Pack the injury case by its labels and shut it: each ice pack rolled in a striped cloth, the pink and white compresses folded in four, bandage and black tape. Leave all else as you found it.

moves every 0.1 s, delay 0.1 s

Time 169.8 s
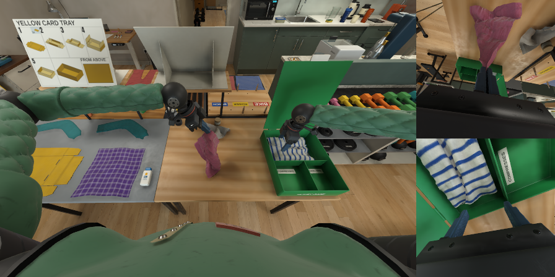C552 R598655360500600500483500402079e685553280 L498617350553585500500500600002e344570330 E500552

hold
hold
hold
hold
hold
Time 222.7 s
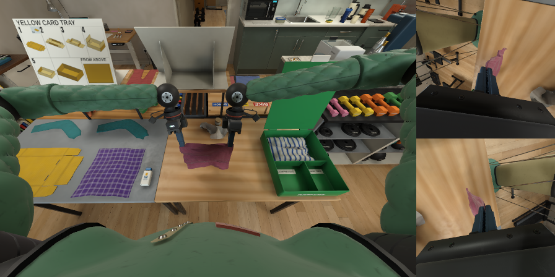C552 R522627337495590458500458409003e643539338 L469627337517589458500543590002e340564325 E500552

hold
hold
hold
hold
hold
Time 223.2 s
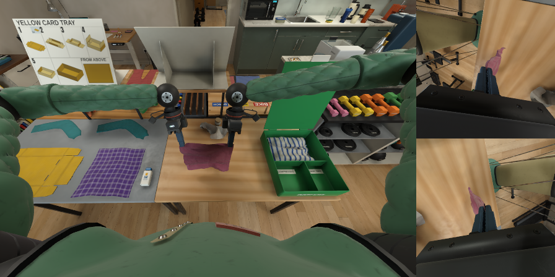C552 R522627337495590458500458409003e643539338 L469627337517589458500543590002e340564325 E500552

hold
hold
hold
hold
hold
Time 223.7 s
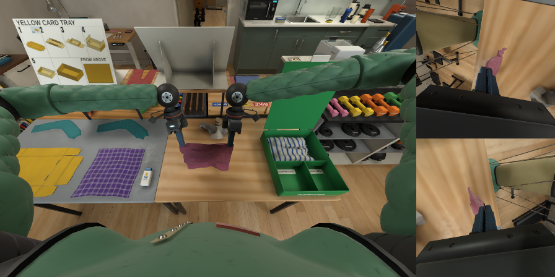C552 R522627337495590458500458409003e643539338 L469627337517589458500543590002e340564325 E500552

hold
hold
hold
hold
hold
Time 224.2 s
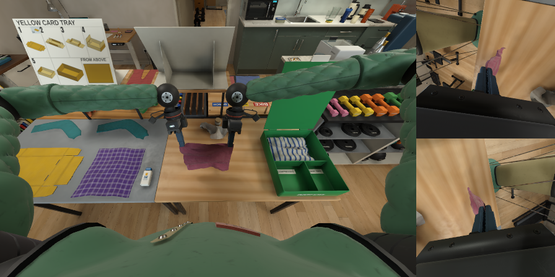C552 R522627337495590458500458409003e643539338 L469627337517589458500543590002e340564325 E500552

hold
hold
hold
hold
hold
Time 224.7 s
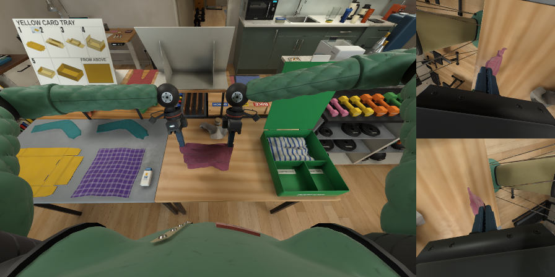C552 R522627337495590458500458409003e643539338 L469627337517589458500543590002e340564325 E500552

hold
hold
hold
hold
hold
R500503499501500500500 L500504499501500500500
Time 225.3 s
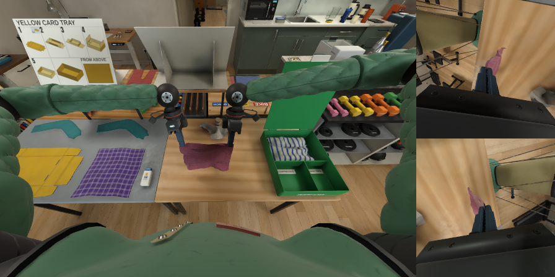C552 R522627337495590458500458409003e643539338 L469627337517589458500543590002e340564325 E500552

R500507500 L500511499502500500500
R500512500502500500500 L501517500503500500500
R501515502504500500500 L501521502503500500500
R501517505505500500500 L501522505504500500500e504508503
R501518509505500500500 L500520508505500500500
